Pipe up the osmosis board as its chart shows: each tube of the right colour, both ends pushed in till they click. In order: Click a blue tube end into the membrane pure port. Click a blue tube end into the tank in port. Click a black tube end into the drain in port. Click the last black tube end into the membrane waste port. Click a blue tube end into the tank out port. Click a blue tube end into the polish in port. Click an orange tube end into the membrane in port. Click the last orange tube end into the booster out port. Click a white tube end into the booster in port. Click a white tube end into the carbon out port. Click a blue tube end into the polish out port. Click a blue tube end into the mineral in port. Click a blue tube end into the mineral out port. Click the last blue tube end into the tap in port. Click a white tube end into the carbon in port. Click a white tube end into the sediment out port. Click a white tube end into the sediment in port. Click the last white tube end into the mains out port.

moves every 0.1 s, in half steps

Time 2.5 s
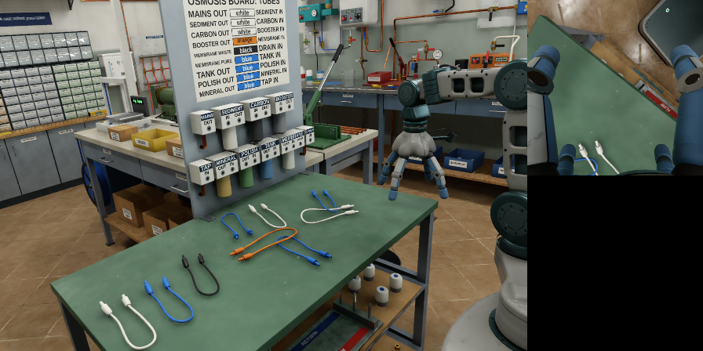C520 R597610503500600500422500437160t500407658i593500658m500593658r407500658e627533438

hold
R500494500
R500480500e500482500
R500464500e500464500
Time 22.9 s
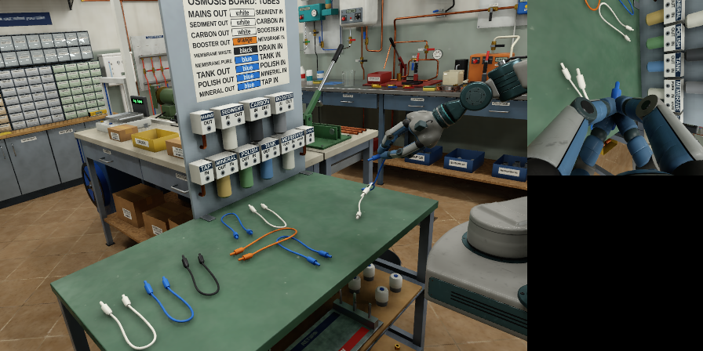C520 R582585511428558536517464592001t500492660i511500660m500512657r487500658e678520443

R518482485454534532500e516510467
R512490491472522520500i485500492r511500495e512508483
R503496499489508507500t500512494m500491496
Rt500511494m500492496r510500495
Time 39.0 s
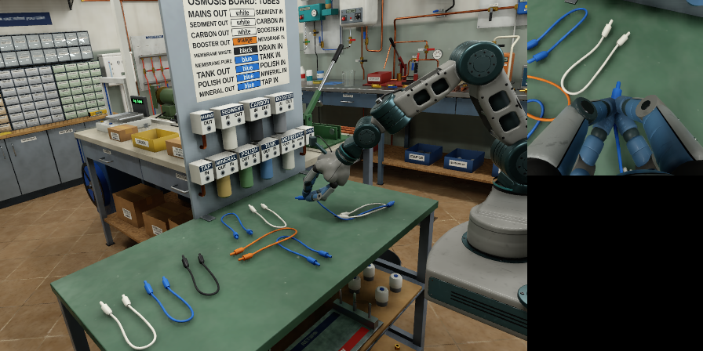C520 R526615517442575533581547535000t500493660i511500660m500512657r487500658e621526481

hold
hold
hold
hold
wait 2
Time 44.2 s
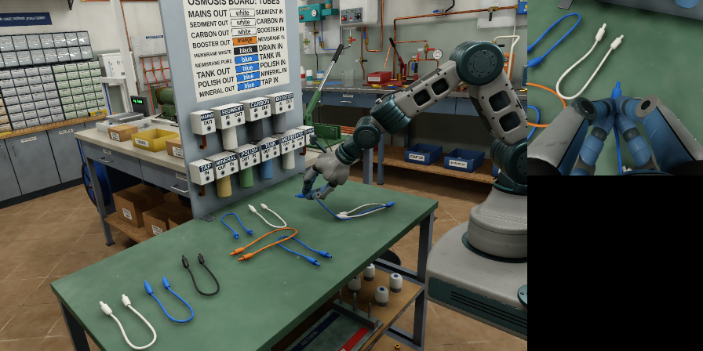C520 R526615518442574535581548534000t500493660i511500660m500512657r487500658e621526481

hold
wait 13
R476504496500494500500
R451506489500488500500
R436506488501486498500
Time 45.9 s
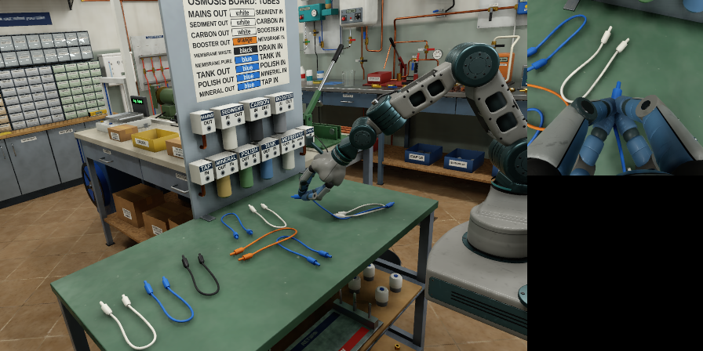C520 R521615517441574532580548537000t500493660i511500660m500512657r487500658e618528482

R437504486500486500500
R436502488500484500500e462522512
R436500490500482500500
R437496492500482500500
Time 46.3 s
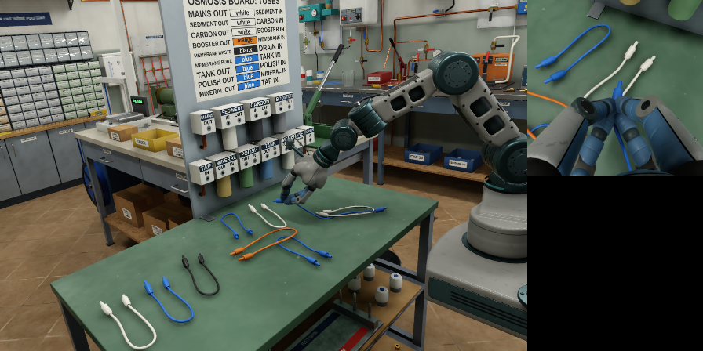C520 R507616514438575525576547546000t500493660i511500660m500512657r488500658e609532485

R437494492499482502500
R436490494499482502500
R437484497499480502500t500511495i485500493m500492497r510500495
R439478499501484503500
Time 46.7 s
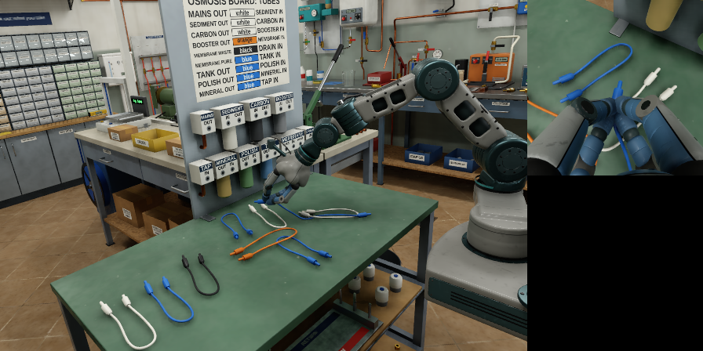C520 R494614513435574517568547556000t500493660i511500660m500512657r487500658e600535489

R442470500502488501500t500511494i485500492m500492496r511500494
R451460499500492500500t500512494i483500491m500490495r513500494
R461450503t500513493i481500490m500489494r514500493
R472442507t500514492i480500489m500487493r515500492
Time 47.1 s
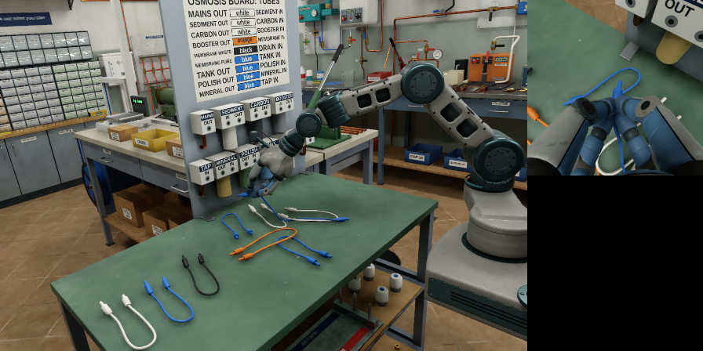C520 R483606513434574513565547560001t500493660i511500661m500512658r487500659e594536492

R480438508t500515492i479500488m500486493r516500491
R489436507t500514493i481500490m500488494r515500493
R497436508i480500489m500488493r515500492
R502436507t500515492i479500488m500487492r516500491
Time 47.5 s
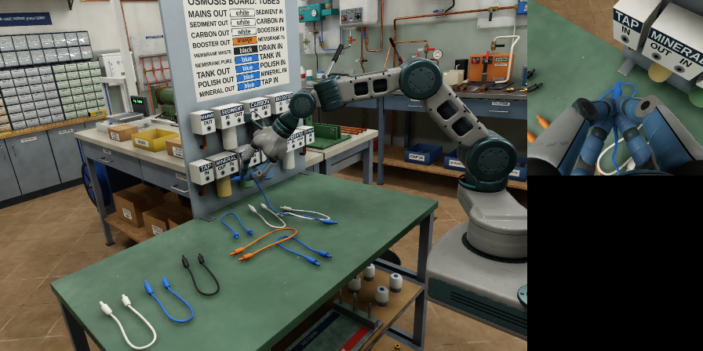C520 R480593514434574513565547560000t500493660i511500661m500512658r487500659e593534492

R505442508i478500488m500485492r517500490
R503464503t500515491
Rm500486492
R500500500r517500491
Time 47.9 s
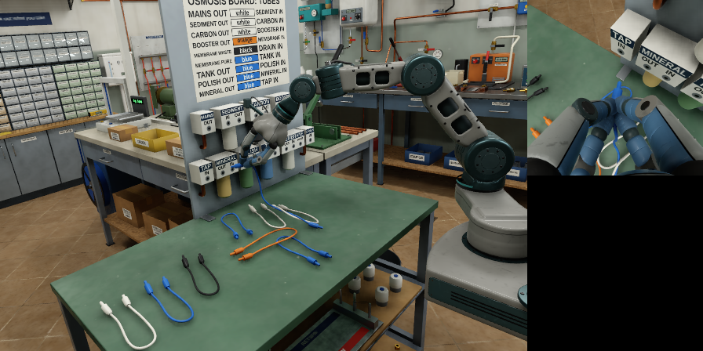C520 R481585515434574513565547560000t500493660i511500661m500512657r488500659e595532493

R500500500
hold
hold
hold
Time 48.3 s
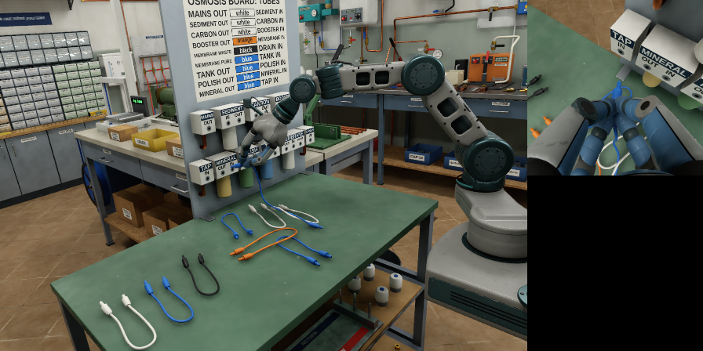C520 R481585515434574513565547560000t500493660i511500661m500512657r488500659e595532493

hold
hold
hold
hold
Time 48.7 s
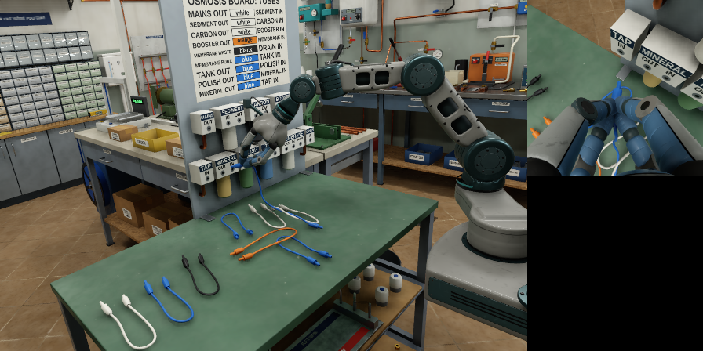C520 R481585515434574513565547560000t500493660i511500661m500512657r488500659e595532493

hold
hold
hold
hold
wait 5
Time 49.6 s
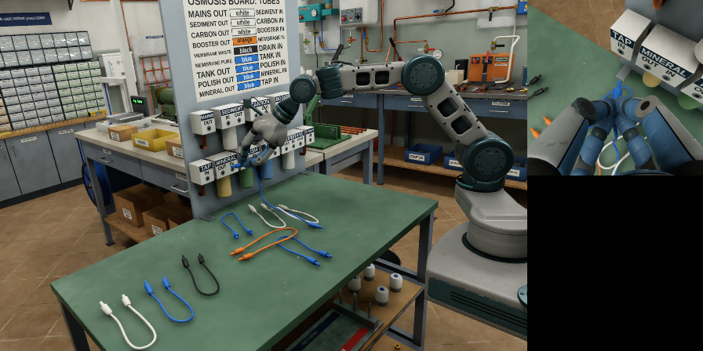C520 R481585515434574513565547560000t500493660i511500661m500512657r488500659e595532493

hold
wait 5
R519490513501504504500
R539482529502508507500e544492497
R564486546502512507500e565490498
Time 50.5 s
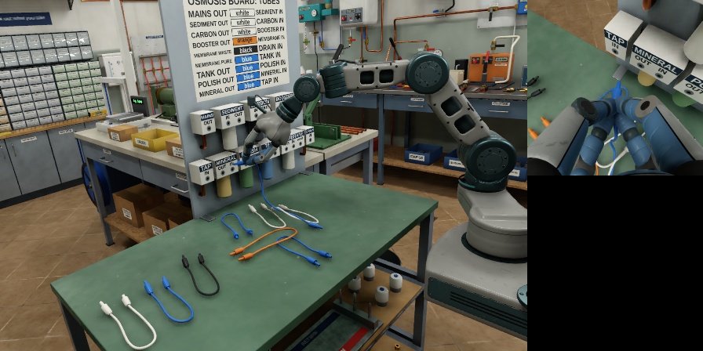C520 R485583518433572515565548558000t500493660i511500661m500512657r488500659e599531492

R577498558502514505500
R585510565501518504500
R588516568499520502500
R589520570499520502500t500515492
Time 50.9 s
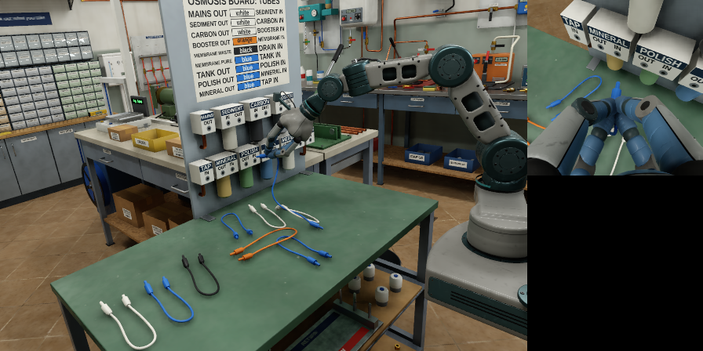C520 R502584532433570524570550550000t500493660i511500661m500512657r488500659e613528492

R588520570500520500500
R584522573502522501500
R582522574501524503500
R578524579501524503500
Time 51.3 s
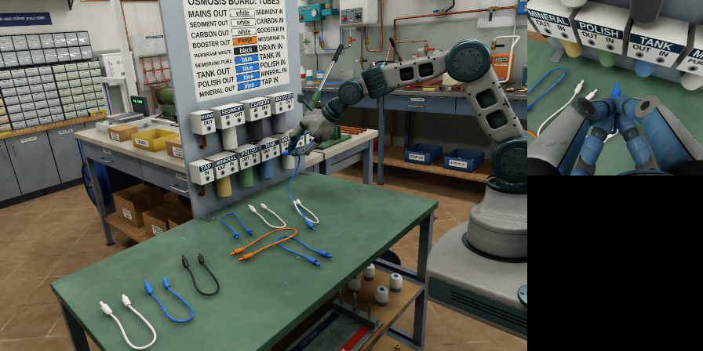C520 R520589547436569535577551539000t500493660i511500661m500512657r488500659e623526491

R572524583503522503500e525510507
R551522589504522506500
R528518587504520506500
R496512575505512504500
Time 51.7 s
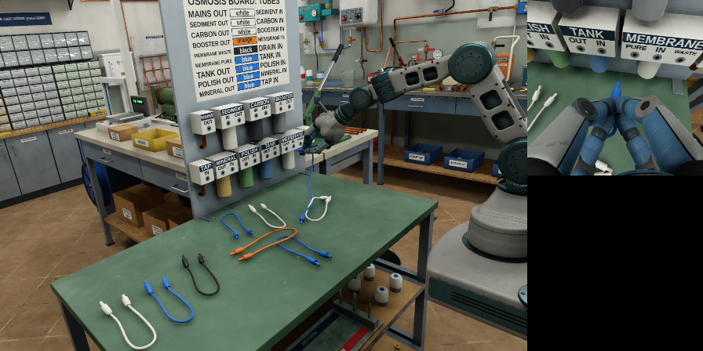C520 R532593565440565546580553528000t500493660i511500661m500512657r488500659e626528495

R473506556503504503500
R477500530
hold
hold
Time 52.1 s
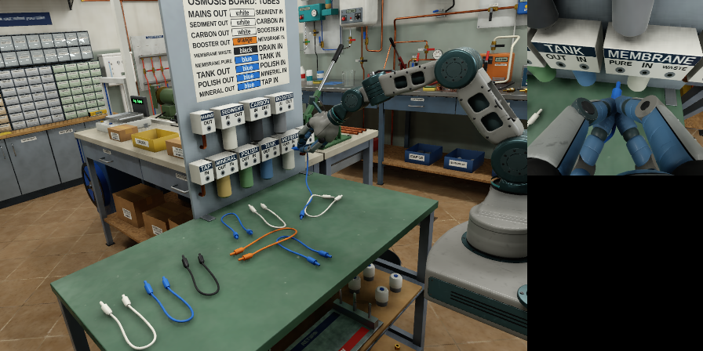C520 R528594573440564548580554527000t500493660i511500661m500512657r488500659e621531500

hold
hold
hold
hold
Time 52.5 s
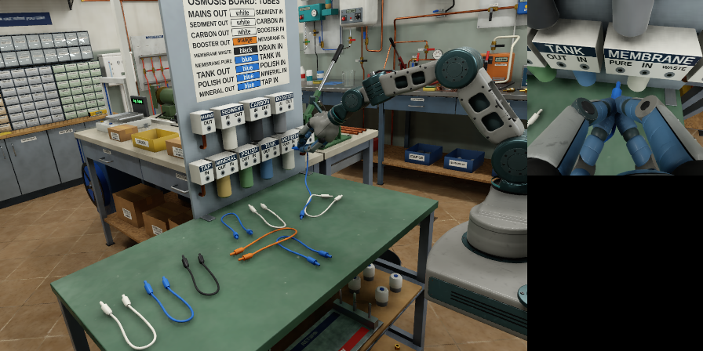C520 R528594573440564548580554527000t500493660i511500661m500512657r488500659e622531500

hold
hold
R493504508503500503500
R483510517505500508500
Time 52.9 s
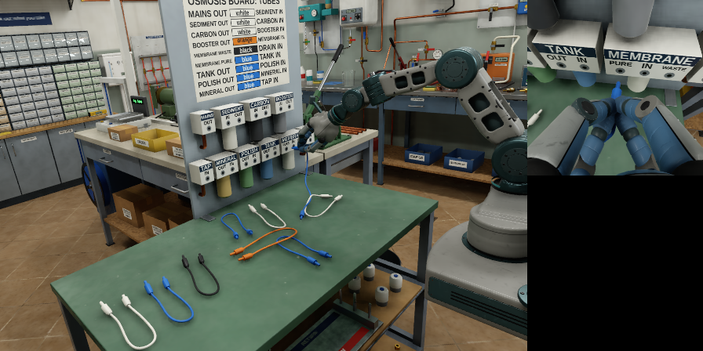C520 R528594574440563549579555527000t500493660i511500661m500512657r488500659e621531500

R480512520507498509500
R485510518505498508500
R490506511
R494506506
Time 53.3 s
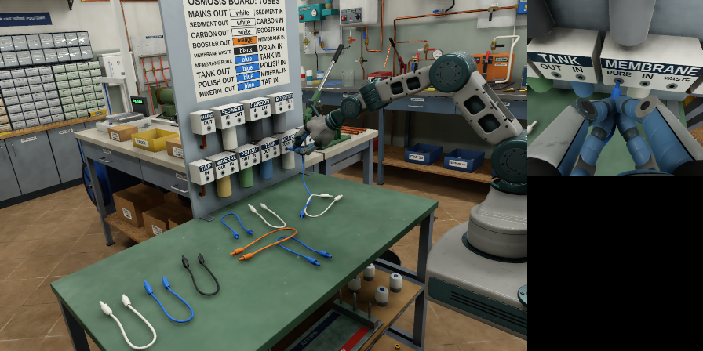C520 R524596577436558550576558530000t500493660i511500661m500512657r488500659e619533503

R494506504
R496506505
R496504505
R496502505
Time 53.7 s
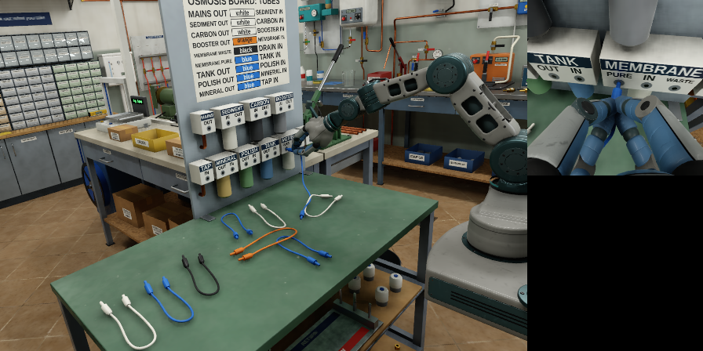C520 R523597578436558550576558530000t500493660i511500661m500512657r488500659e618534503

hold
hold
hold
hold
hold
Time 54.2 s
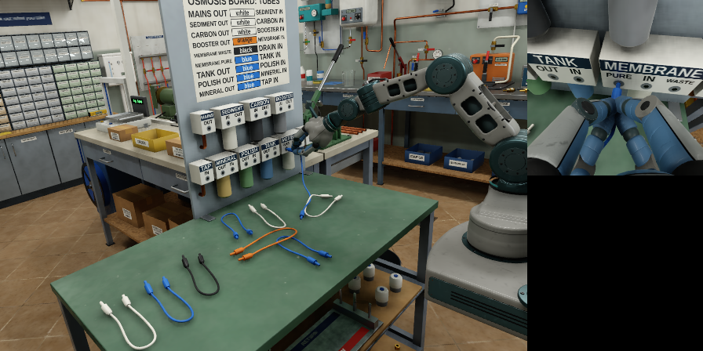C520 R523597579436558550576558530000t500493660i511500661m500512657r488500659e618534504

hold
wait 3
R497498503
R494498506
R491498507
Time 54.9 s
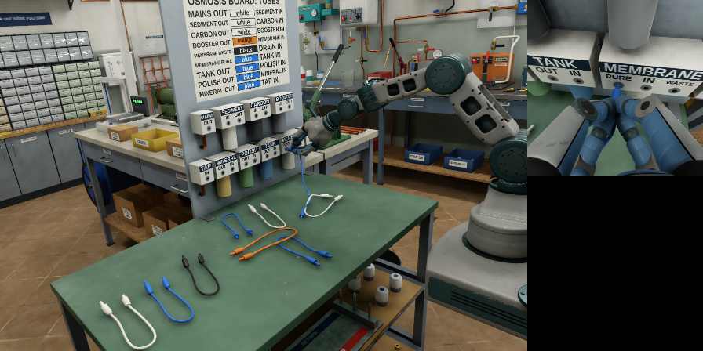C520 R522597579436558550576558530000t500493660i511500661m500512657r488500659e617534504

R490498509t500514492i480500489m500488493r515500492
Rt500508495i487500492m500492496r510500494
Rt500496497i499500495m500501498r500500497
Rt500489498i508500497m500507500r494500499
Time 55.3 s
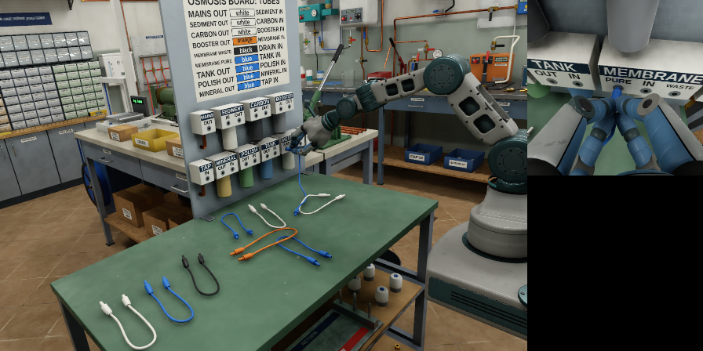C520 R522597580436558550576558530004t500490658i512500659m500513657r486500658e616535505

Rm500508500r493500499
Rt500492500i506500499m500507501r494500500
Rm500503501r497500500
hold
R500502500501502498500i501500500m500499500
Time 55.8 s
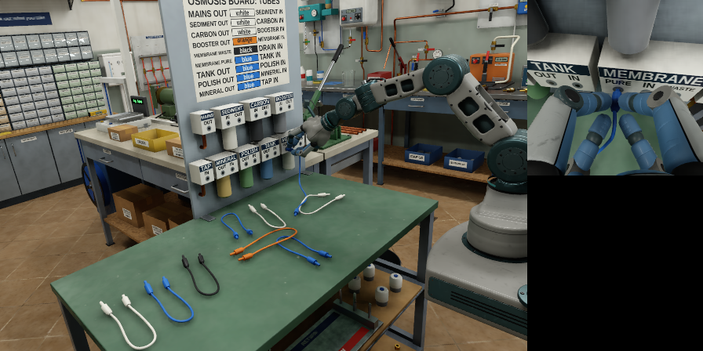C520 R521597580436558550576558530020t500481658i519500657m500520658r480500657e616535505

R498504499496508494500r501500500
R496506499491512490500
R496506501488516487500
R497508501488516487500
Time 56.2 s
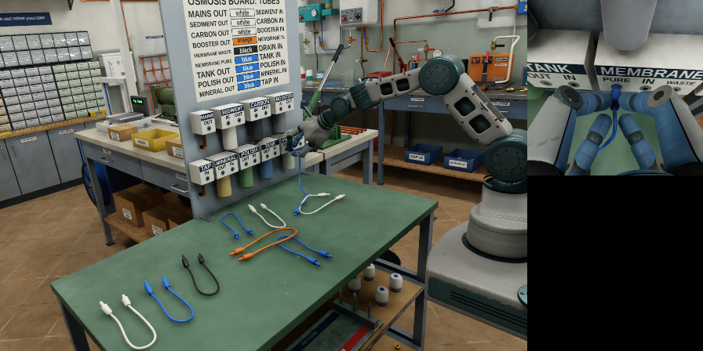C520 R521598580444564552581554521020t500481658i519500657m500520658r481500657e612535505

R498504499493510491500
hold
R502498501500502500500
Rt500506500i495500500m500495500r505500500
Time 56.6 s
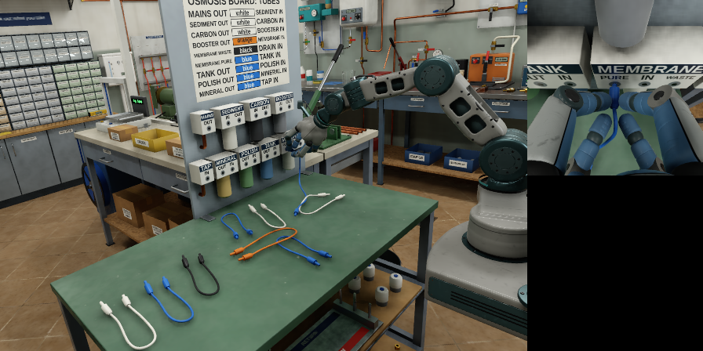C520 R521599580449568552584552515020t500481658i519500657m500520658r481500657e610535505

hold
Rt500506500i495500500m500495500r505500500
R500500500t500500499i495500500m500494499r505500500
Rt500500499i495500500m500493499r505500500
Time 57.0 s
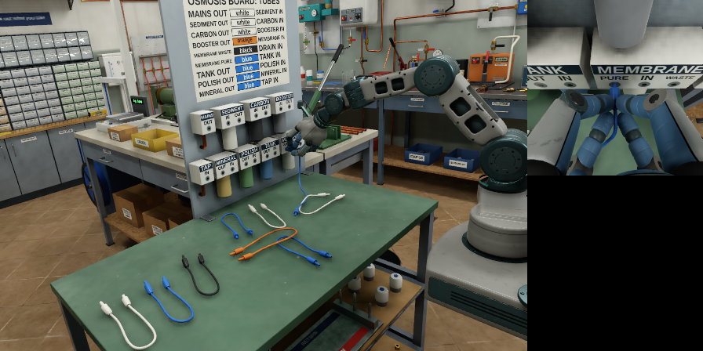C520 R521599580449568552584552515012t500485658i514500658m500516658r486500658e610535505

Ri497500500m500493499r505500500
Ri500500499m500497499r506500500
Rr507500499
Rt500503499i494500498m500492497r506500497
Rt500506497i490500496m500487494r510500494
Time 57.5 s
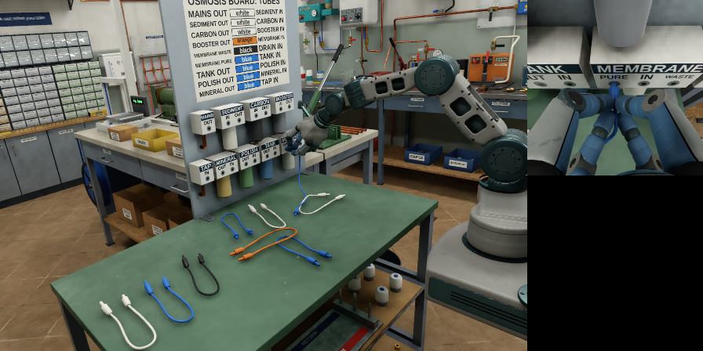C520 R521599580449568552584552515011t500485658i513500657m500515659r488500659e610535505

Ri490500496
R494500504
R491498507
R488498510
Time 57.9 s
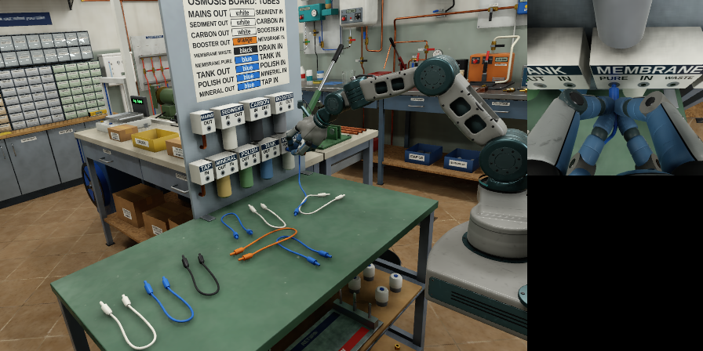C520 R521598580449568552584552515006t500488656i510500657m500513659r488500659e610535505

R487498512
R485498512
R484500514
R487502512
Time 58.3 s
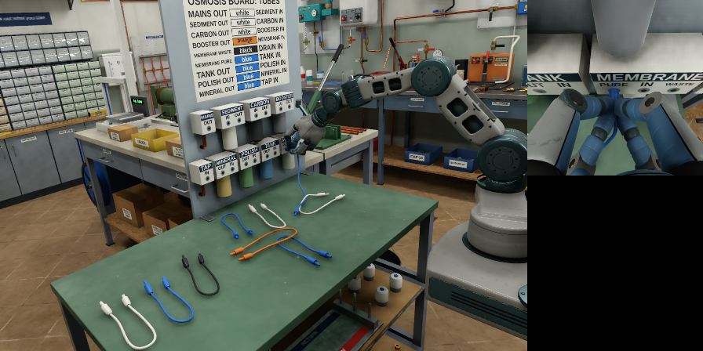C520 R520598582449569552584552515006t500488656i509500656m500513659r488500658e608535506

R487500512
R485500512
hold
hold
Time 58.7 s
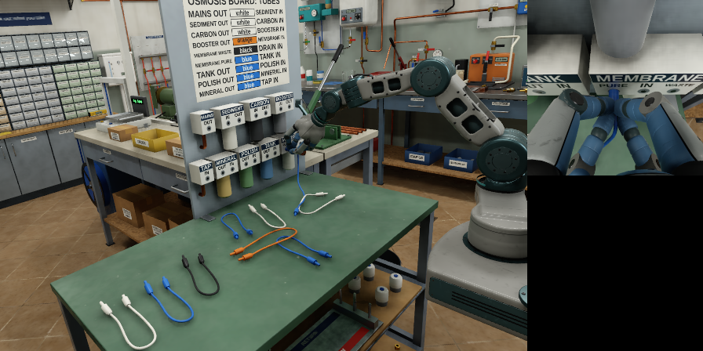C520 R520598582449569552585551514006t500488656i509500656m500513659r488500658e608536507

hold
hold
R492502505
R498500499t500499500i498500499m500493496r506500496
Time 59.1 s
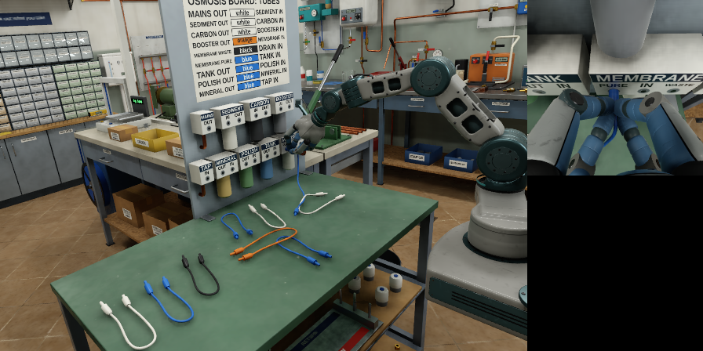C520 R520598582449569552584552514006t500488656i509500656m500513659r488500658e608535506

R505498493t500490501i510500500m500505498r494500498
R512492485t500485501i520500501m500516499r483500499
R524476475t500483501i521500501m500518499r481500500
R533464467501496498500m500516499r484500500
